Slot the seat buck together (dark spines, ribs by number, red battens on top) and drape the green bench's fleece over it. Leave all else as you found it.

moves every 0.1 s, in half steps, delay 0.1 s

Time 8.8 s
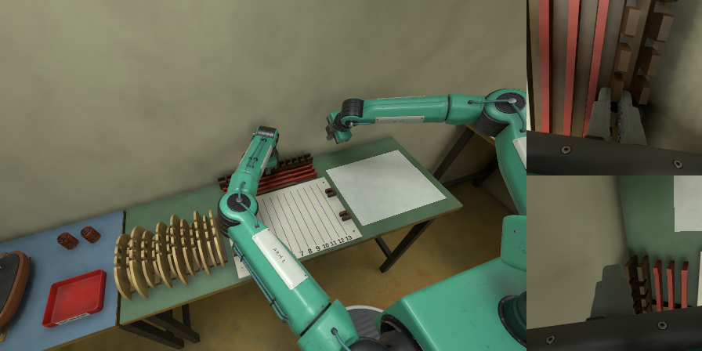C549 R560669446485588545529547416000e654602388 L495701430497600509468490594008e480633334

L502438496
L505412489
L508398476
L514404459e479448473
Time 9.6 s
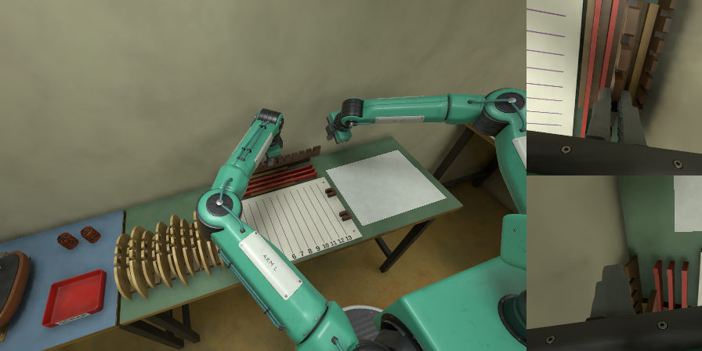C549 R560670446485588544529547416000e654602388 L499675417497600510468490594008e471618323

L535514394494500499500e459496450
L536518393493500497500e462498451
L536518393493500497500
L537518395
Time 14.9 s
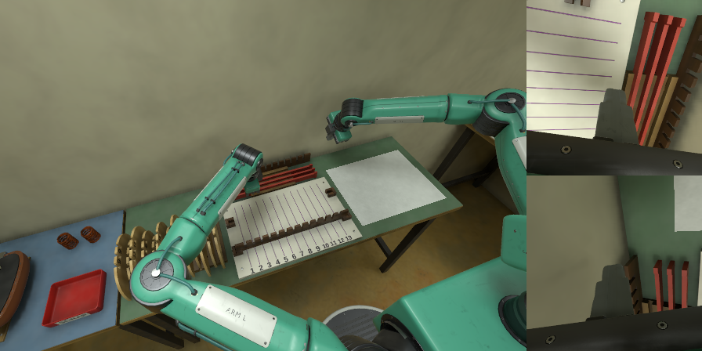C549 R560669446485588545529547416000e654602388 L477678389491597523469476592000e448622289

R494508502 L408520567516500506500e505516518
R486520507 L409520569519500507500e507520524
R471540515 L411520568518500505500e509524528
R460554520 L416520564518500505500e511522531
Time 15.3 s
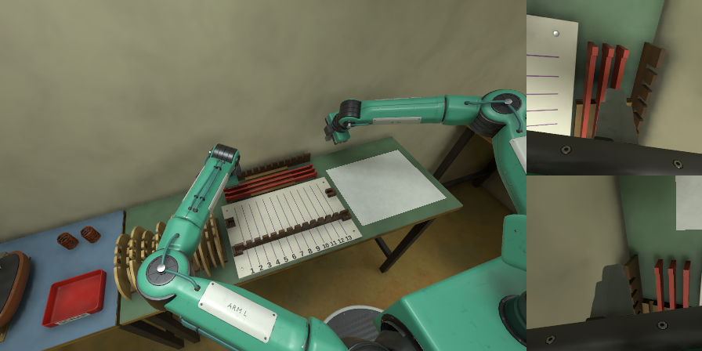C549 R559671447485588545529547416000e652604389 L460682401489594532470466589000e449625292

R461558521 L432518553515500504500
R470552520503500501500 L450518541511500505500
R479546519 L469522533507500503500
R486542519 L480526528
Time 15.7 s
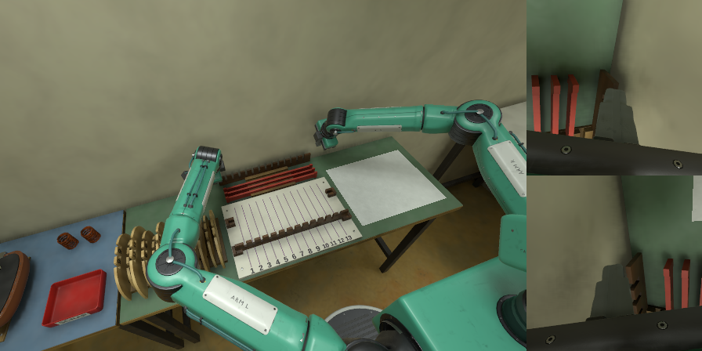C549 R550683452485588545529547416000e642612390 L442687413486590542471456585000e450629297

R491536518 L487530521503500501500
R495528513 L496524515
R499514506 L500514507
hold
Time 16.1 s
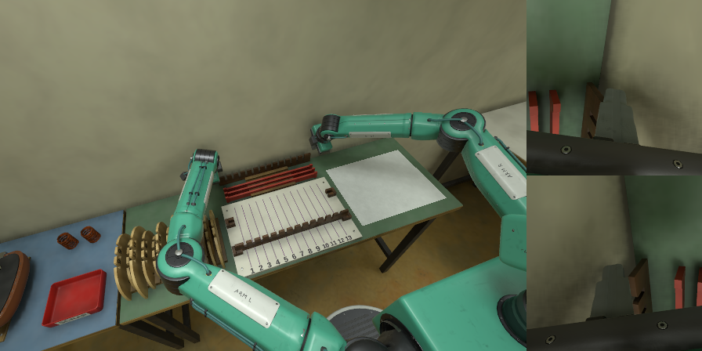C549 R547691456485588545529547417000e637619391 L438693418486589543471454584000e452633302

hold
L503498498
hold
hold
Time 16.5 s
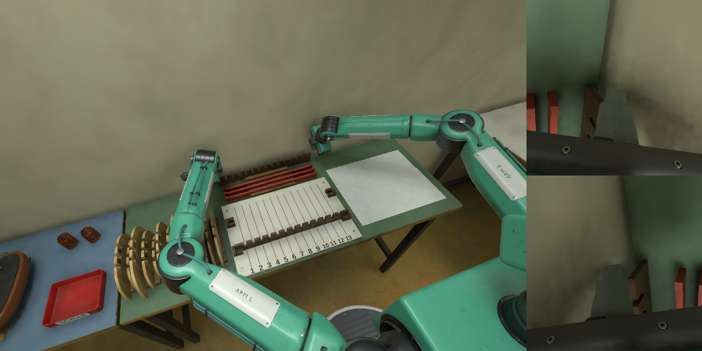C549 R547692456485588545529548417000e637619391 L438694419485589544472454584000e453634302

hold
L504496499
hold
hold
hold
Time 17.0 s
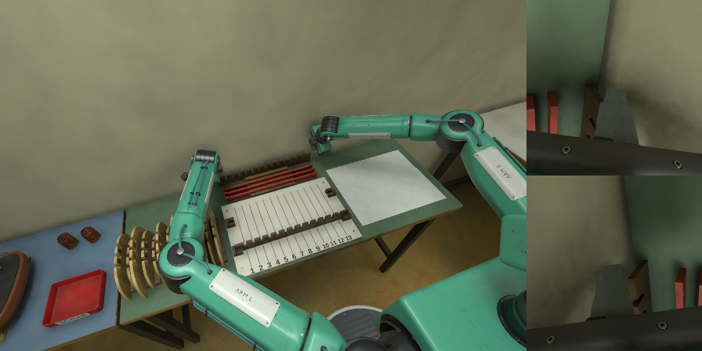C549 R547692456485588545529548417000e637619391 L438694419485589544471454584000e453634302

R503516493 L503512498501500502500
R501532487498500501500 L505524497
R499540488 L503534498
R498530494 L504528499
R494518495 L513516501
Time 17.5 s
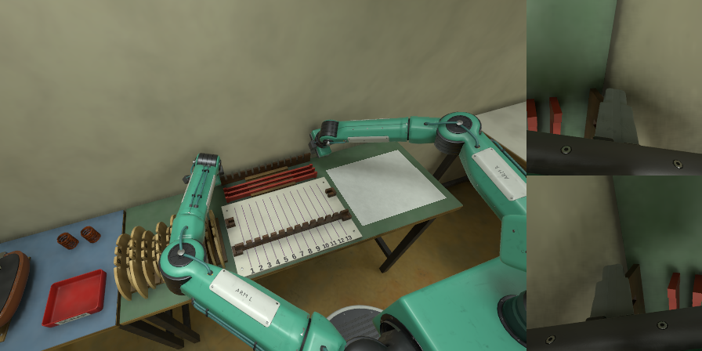C549 R547697454485588545528547416000e637622391 L438698419485588544472453584000e453636302

R487502492 L521502503e508496516
R488484493 L517484503
R490466492500500500500 L517466503
R490436492 L517436503
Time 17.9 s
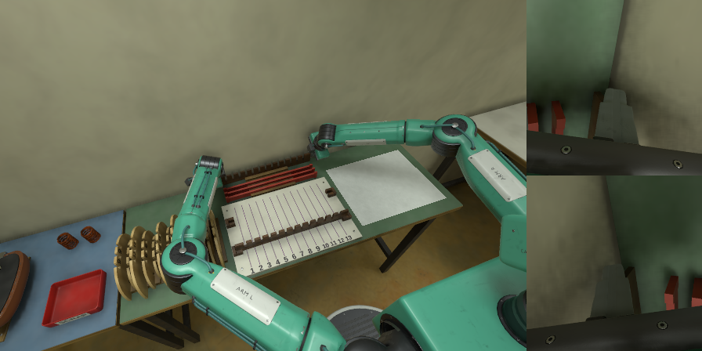C549 R546699454486588545528547416000e635623391 L439700419484589544471453584000e453635303

R491412487e499458491 L518410498
R497400471e512444489 L523398484
R503402452e522440490 L530400465
R512430424e535444491 L538428438
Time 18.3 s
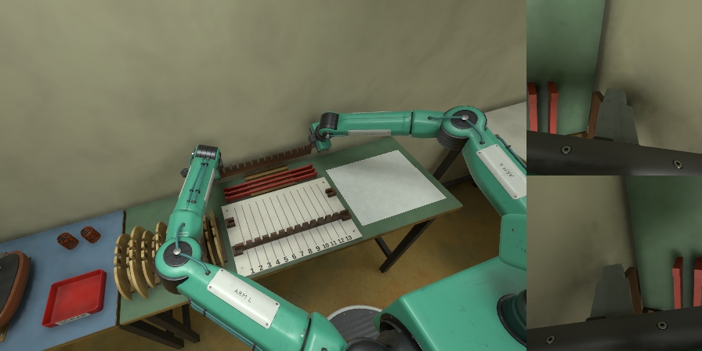C549 R546687454487588545528547416000e637614390 L439688418484588544471453584000e452629300

R518462401e542450491 L545462414
R521496389e542466494 L549496401
R523514388e534474494 L550514399
R525526387e527478494 L551524400
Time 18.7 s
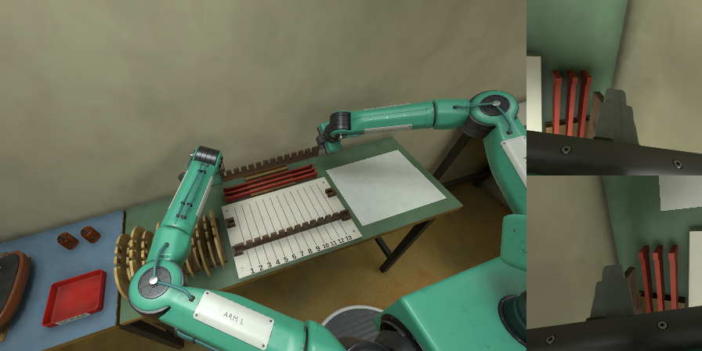C549 R552676437487588546528548417000e647602388 L445677401483588544471453583000e446626284

R524526389e523480494 L552526402
R522524393e517486496 L550524406
R519524400e508490497 L547522413
R511524420e502498499 L539524433
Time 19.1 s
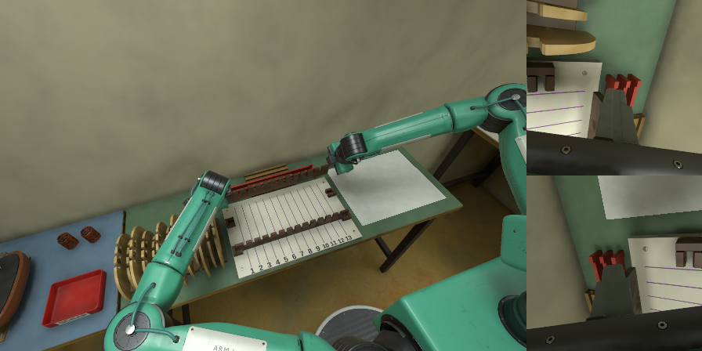C549 R559682416487588546528548417000e653598387 L452683380483588544471453583000e442629266

R505524443e496502501 L533526456
R498526468 L525528480
R493526483 L520524494
R490516490 L517516500
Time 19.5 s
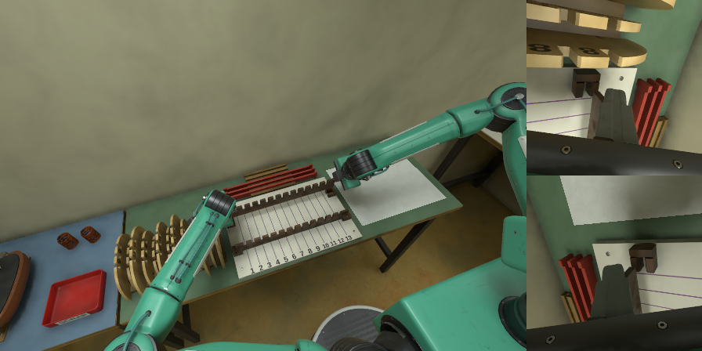C549 R563687405487588546528547416000e653597386 L456689370483588544471453584000e441632256

hold
hold
hold
hold
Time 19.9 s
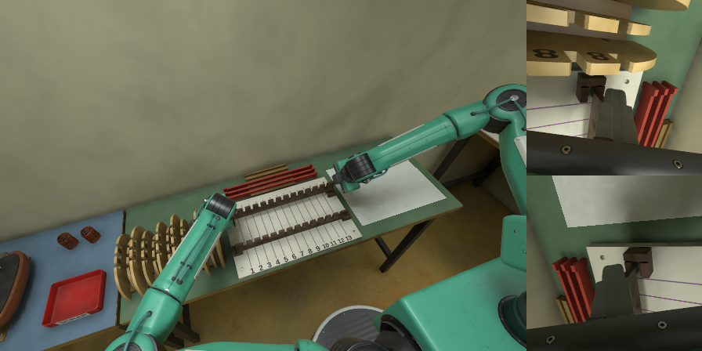C549 R563690405487588545528547416000e653599387 L456691369484588544471453584000e441632256

R488504493 L517504503502502499500
R488514493501496504500 L517512503504502499500
R488518493 L515516504
R489518491501498504500 L517518503
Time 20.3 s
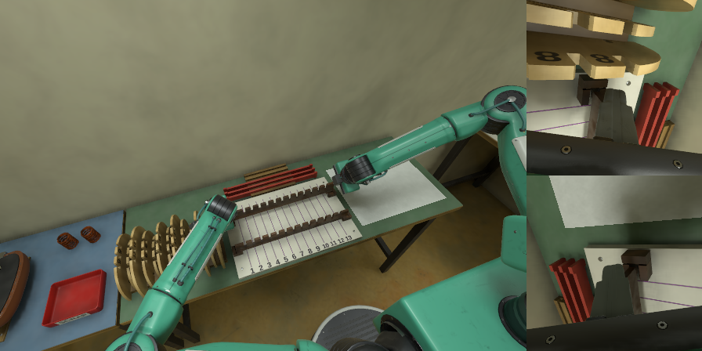C549 R563692405487588546528547417000e653600387 L456693369483588544471453583000e441633256

R490518492 L517518503
R490518492 L517518503
R490516492 L517516503
R490514492 L517514503
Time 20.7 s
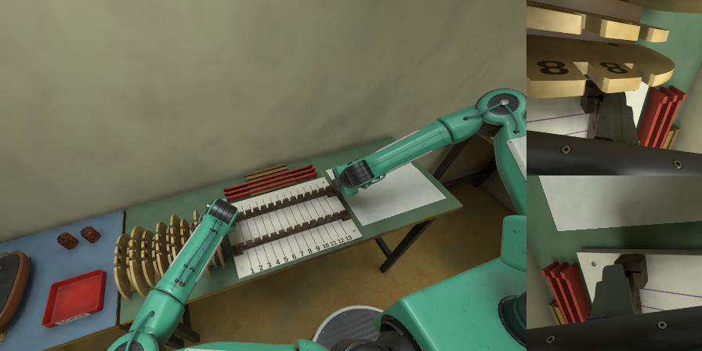C549 R563697405487588546528548417000e651602388 L456698369483588545471452583000e441634256

L517506503
R490504492 L517504503
hold
hold
R498504497 L506504501499504498516
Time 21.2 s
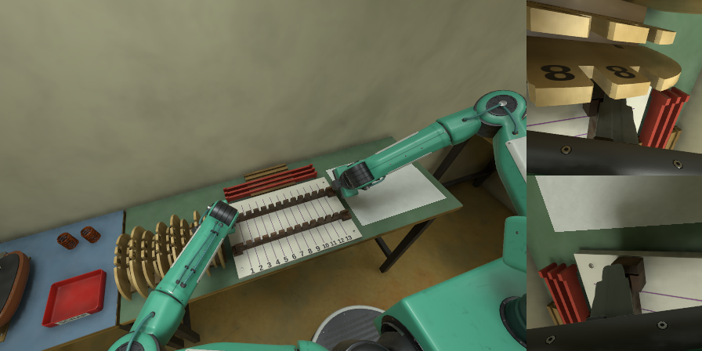C549 R563698404486588546527548417000e651604389 L456699369483588545471452583000e441635257

R507500500 L497500499
R508488502 L496486498
R510466500e512478492 L498462497
R512438497e520462487 L501432494e501480494
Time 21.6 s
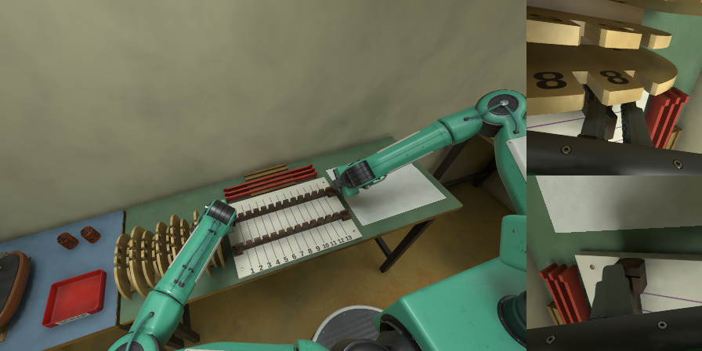C549 R563697405485588546528548417000e653604389 L455697369484588545472452584016e441635256

R521420498497500499540e535458484 L499408496500502500500
R546424500493500497540e559464484 L492400491497514502500
R572440502491500497540e579474485 L484406487492526506500
R593460502488500496540e596486485 L476426482489534505500
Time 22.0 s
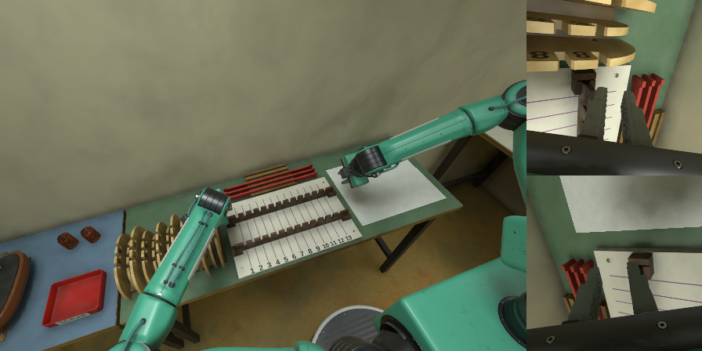C549 R570682405486589543529545416038e661595386 L454680368486588545478453586016e441631253

R600476502485500496536e601498485 L474450479487536506500
R605486501485500496500e600506480 L472470476487536506500
R605486501485500496500 L472478476487538506500
R605484501485500496500 L473484477487538506500
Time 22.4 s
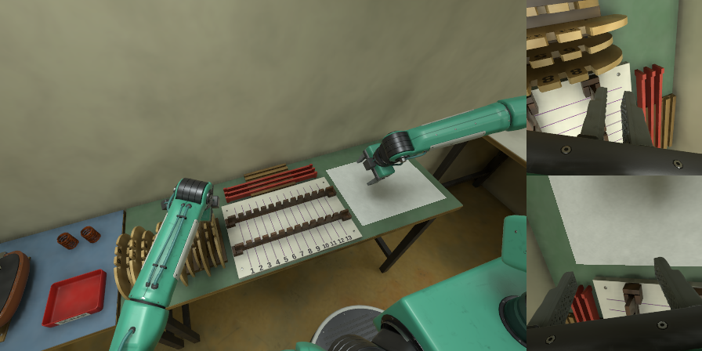C549 R590677406488593534530536412082e682594382 L448670364494592539503461592016e441629250

R602484501487500495500 L473488477488538508500
R605486501487500495500e586516466 L471492479488538508500
R604486500484502494500e583516463 L470494477487538506500
R605486501484502494500e580522461 L472496476487538506500
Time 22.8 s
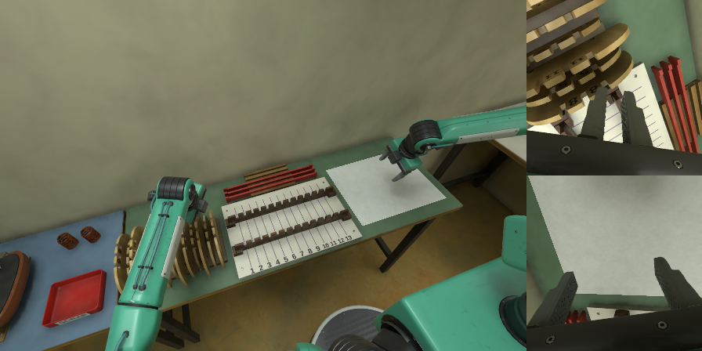C549 R612674406492597524531526409082e703597375 L441668359500595532530469590016e441629249

R603486502487500495500e577528460 L472498476486538507500
R603486502487500495500e577542460 L470498477486538507500
R604484500485500496500e569552463 L471496479488538508500
R605486501485500496500 L470498477488538508500
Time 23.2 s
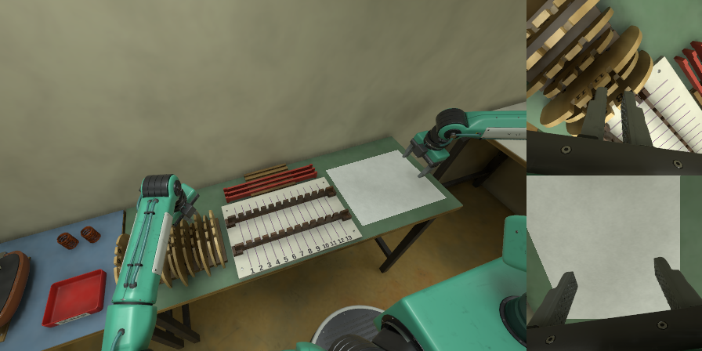C549 R630672407495599516532517407082e720603366 L436668355503597523552479583016e441628250

R602484501487500495500 L470498477487538506500
R599486500487500495500 L469498475487538506500
R592486500487500495500 L469498475487538506500
R570488501489500495500 L469498475487538506500
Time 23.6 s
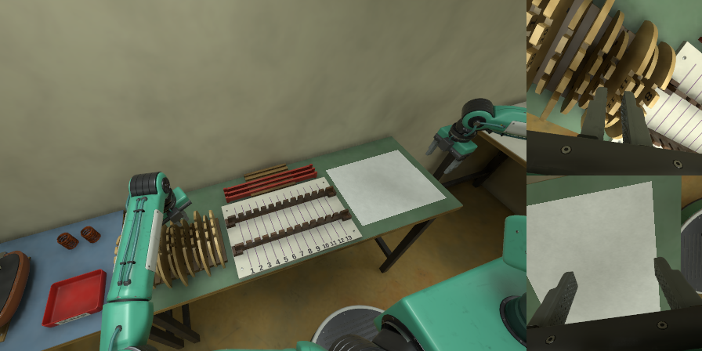C549 R654669408498600504532505405082e733613357 L428668350504599513576489564016e441628252

R547492502 L468498478487538506500
R522496500498500497500 L471500479488534508500
R509498499 L475500481490528507500
L480504485493522504500
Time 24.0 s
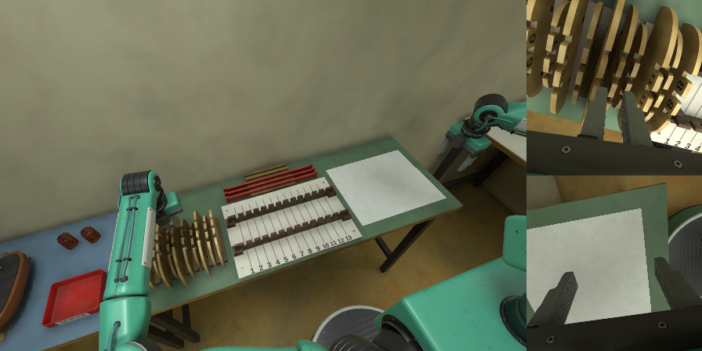C549 R662667408500600500532500405082e738617353 L422668345501600504590497543016e441628254

L485510488495518503500
L492518491497512502500e501494504
Re497490502 L496524493e501498502
L498516497
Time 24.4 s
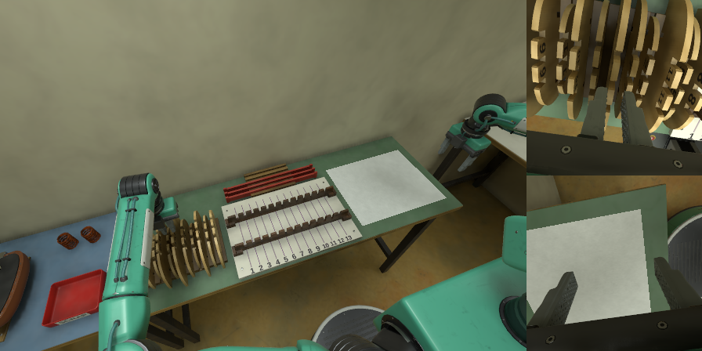C549 R662668408500600500532500405082e738617353 L419671344500600500595500532016e441627254

L501506497498500501500
hold
R502498499 L503498501500500500500
L502500499
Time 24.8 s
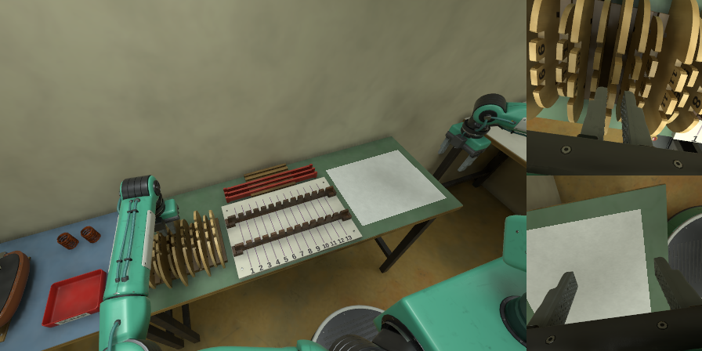C549 R662667408500600500532500405082e738615353 L419673343500600499595501532016e441628254

L501510497
L499522498
L499532498
L500534500
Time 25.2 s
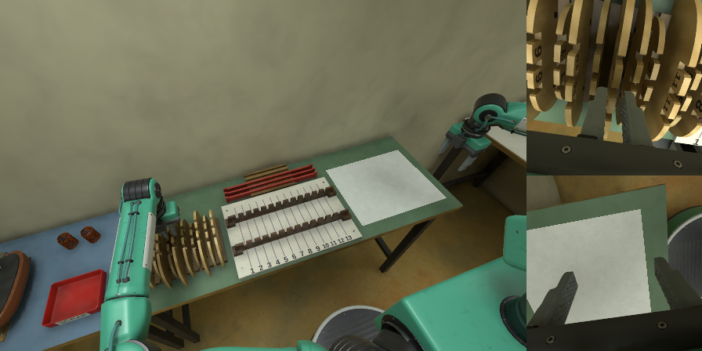C549 R662667408500600500532500405082e738615353 L419676343500600500595500532016e441628254

L502532499
L502524499
L503514498
hold
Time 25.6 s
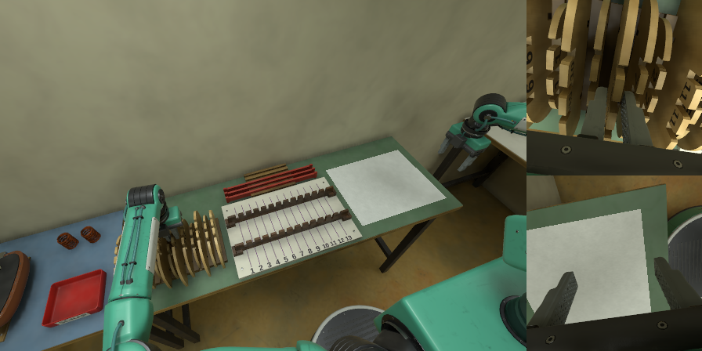C549 R662667408500600500532500405082e738615353 L419683343500600499595500532016e441630253

L502498499
L501496497502500499491
hold
L502498499
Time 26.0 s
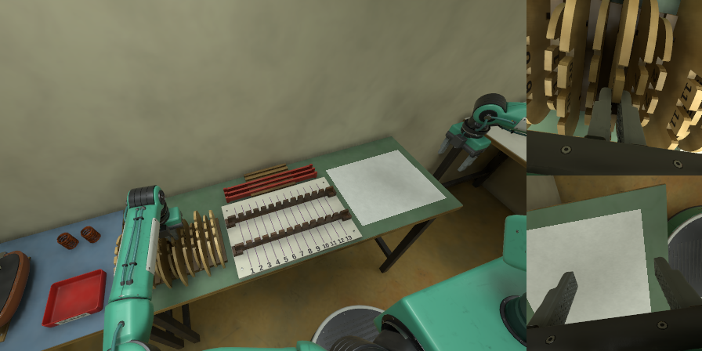C549 R662667408500600500532500405082e738615353 L419683343500600500595500532008e441630253

hold
L502496499500500500497
L502484499500500500505
L502466499
L502436499
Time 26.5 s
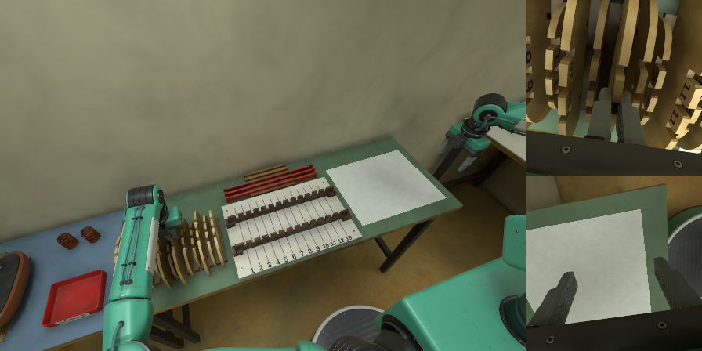C549 R662667408500600500532500405082e738615353 L419682343501600500595500532008e441630253

L501412497
L501394497e505466514
L503386498
L516384502
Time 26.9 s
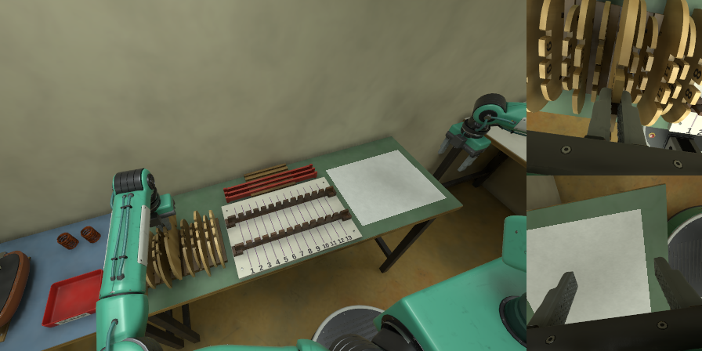C549 R662667408500600500532500405082e738616353 L419663343501600500595499532008e441626254

L531392506
L556416515
L582442524
L601474528
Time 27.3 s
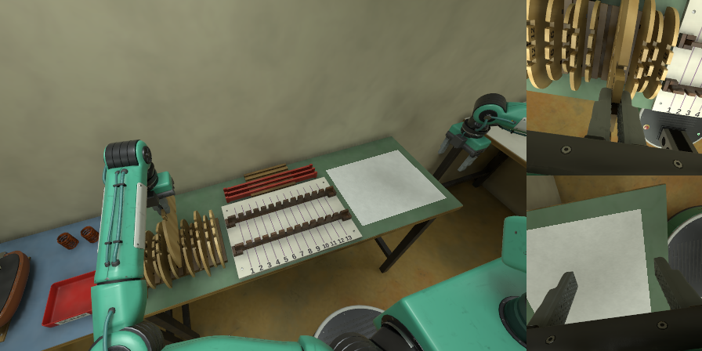C549 R662667408500600500532500405082e738616353 L427644346500600500595500532008e442620259

L608498531e504486524
L608512531e505484525
L608514531
L610516530
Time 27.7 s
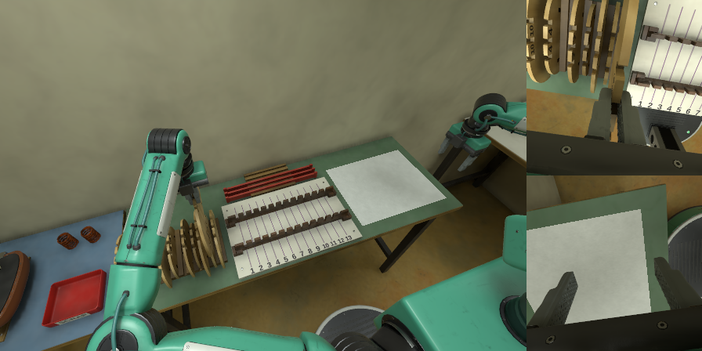C549 R662667408500600500532500405082e738615353 L449643353500600500595500532008e443616264

L608516531
L608516531
L608516531e515482555
L608516531e519476557
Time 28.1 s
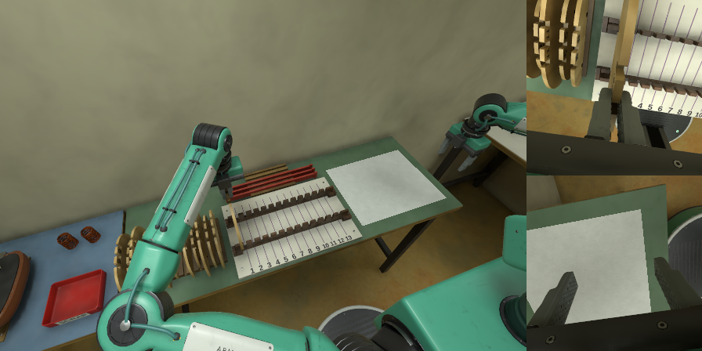C549 R662667408500600500532500405082e738616353 L471647360500600500595500532008e445615272

L608514531
L608514531
L608514531
L608514531
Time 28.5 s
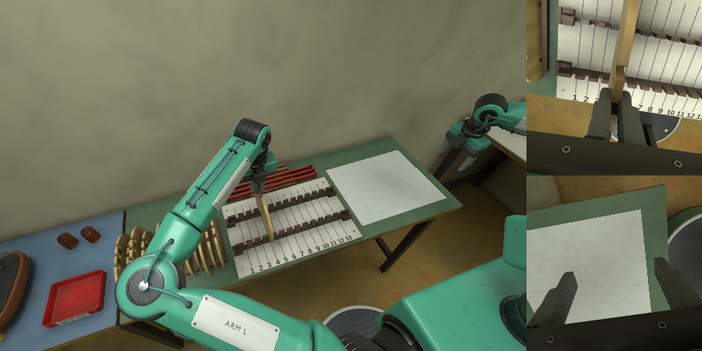C549 R662667408500600500532500405082e738616353 L490650366500600500595500532008e449611284

L607514529e539482575
L605514530e543480575
L605514530e549482576
L605514530
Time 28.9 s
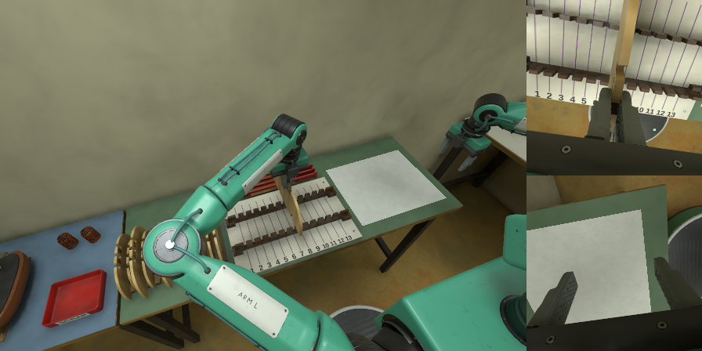C549 R662667408500600500532500405082e738615353 L513653373500600500595500532008e457607300

L605514530
L607514529
L605514530e567492573
L601512528e569490567
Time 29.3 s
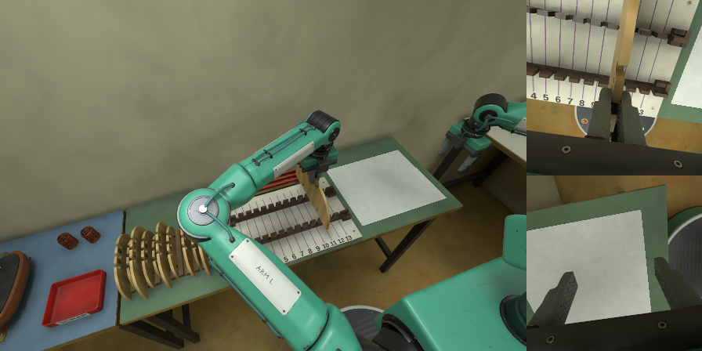C549 R663667408500600500532500405082e738616353 L538657381500600500595500532008e468605316

L591512523
R498498497 L570516518
L547520512
L523524506
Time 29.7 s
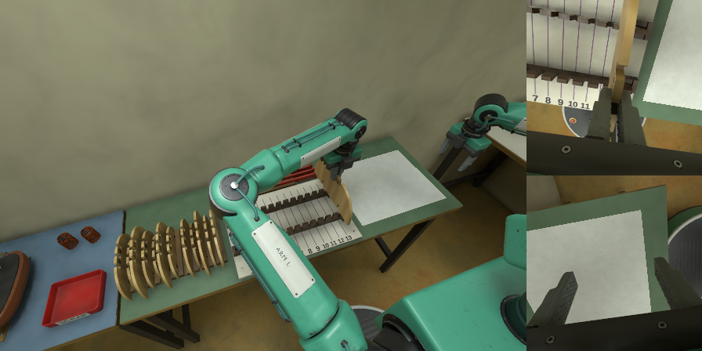C549 R663668408500600500532500405082e738616353 L555661386500600500595500532008e481604328

L507524500
L501516497
hold
hold
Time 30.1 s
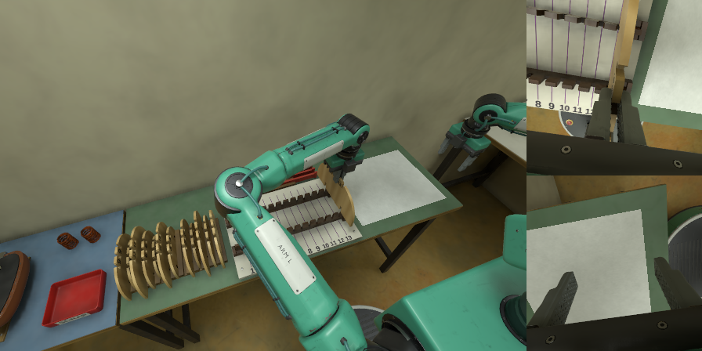C549 R662667408500600500532500405082e738615353 L557665387500600500595500532008e483607330

hold
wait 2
L495496496
L493496497
hold
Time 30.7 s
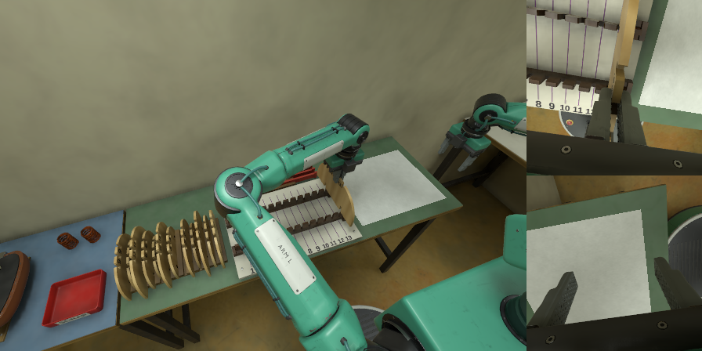C549 R662667408500600500532500405082e738616353 L557665387500600500595500532008e483607330

L498498497
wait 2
L501508497
L502518496
L502526496
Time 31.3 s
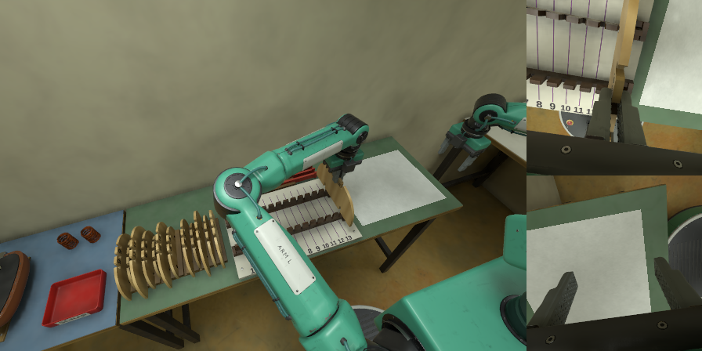C549 R662667408500600500532500405082e738616353 L557665387500600500595500532008e483607330

L501528497e502510506
L498530497e502512506
L498530497e502514506
L498532497
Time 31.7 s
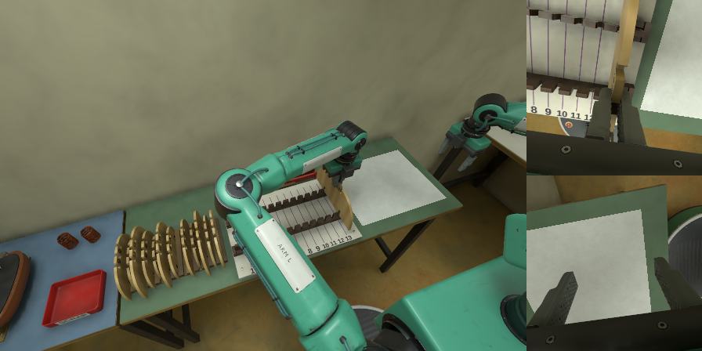C549 R662667408500600500532500405082e738615353 L557672387500600500595500532008e483609331

L499530498500500500500
L501528497
L501524497
L499514496
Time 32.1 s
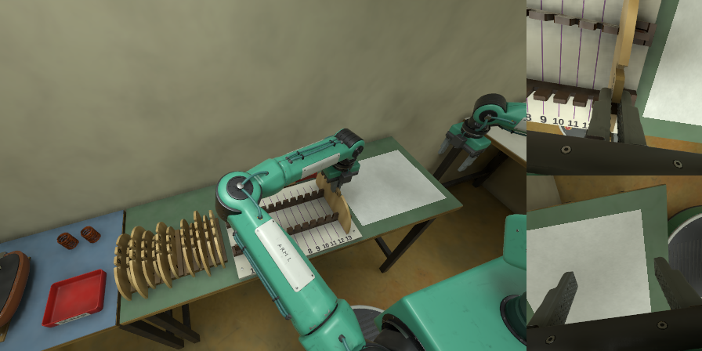C549 R662667408500600500532500405082e738615353 L557679387500600500595500532008e483613332

hold
L498500497
hold
L499502498500500500510
L499502498500500500508
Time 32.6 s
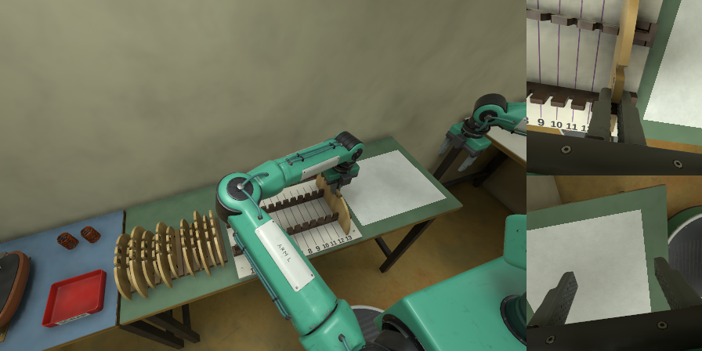C549 R662667408500600500532500405082e738615353 L557681387500600500595500532008e482614332

L499500498
hold
hold
L498484497
